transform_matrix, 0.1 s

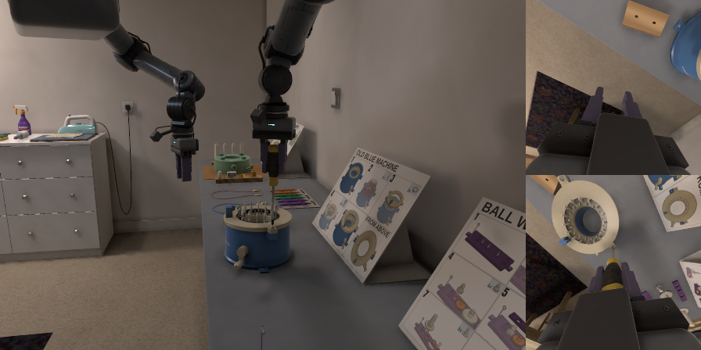R 416 -145 273, 0 1 -100, 70 -71 0, 30. L 310 215 190, 0 0 -100, 0 -100 0, 36. Base. Camera -71 -932 473, 49 84 -23, 87 -50 1
right matrix: 0.711 0.703 0.003 0.416 0.703 -0.711 0.005 -0.145 0.006 -0.001 -1.000 0.273; gripper: 0.030
left matrix: 1.000 -0.003 -0.002 0.310 -0.003 -1.000 -0.001 0.215 -0.002 0.001 -1.000 0.190; gripper: 0.036
base: 0.000 0.000 0.000

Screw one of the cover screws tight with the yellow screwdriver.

right matrix: 0.315 0.949 0.001 0.415 0.949 -0.315 0.005 -0.144 0.005 -0.001 -1.000 0.272; gripper: 0.000
left matrix: 1.000 -0.003 -0.003 0.310 -0.003 -1.000 -0.001 0.215 -0.003 0.001 -1.000 0.189
